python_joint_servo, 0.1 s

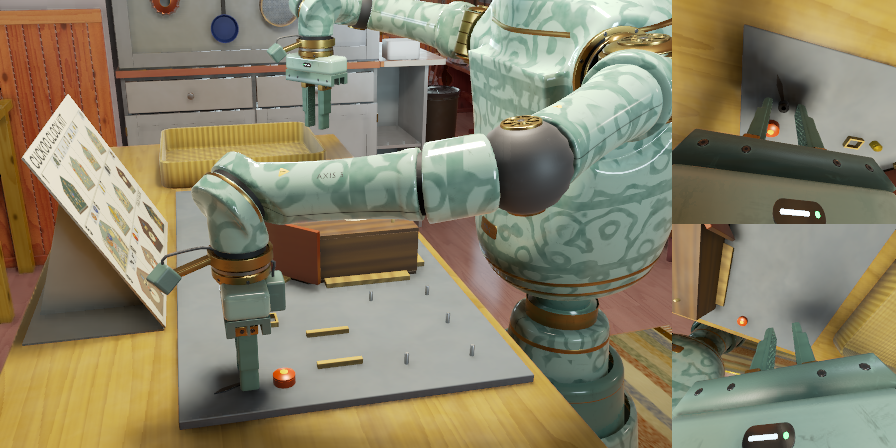R joints 112 60 -92 125 -118 116 -10, 400 -248 174, 0 -1 -100, 60 -80 1, 23. L joints 90 42 -90 67 116 -99 -124, 594 330 28, 0 0 -100, 0 -100 0, 33. Torso joints 296. Base. Camera 641 1027 475, -20 -91 -36, -98 21 -1
right.servo_j([1.950, 1.042, -1.601, 2.180, -2.060, 2.017, -0.178])
right.gripper.move(0.023)
left.servo_j([1.572, 0.728, -1.572, 1.172, 2.032, -1.721, -2.167])
left.gripper.move(0.033)
torso.move(0.296)
base.move(0.000, 0.000, 0.000)

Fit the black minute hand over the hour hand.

left.servo_j([1.564, 0.724, -1.570, 1.167, 2.023, -1.712, -2.173])
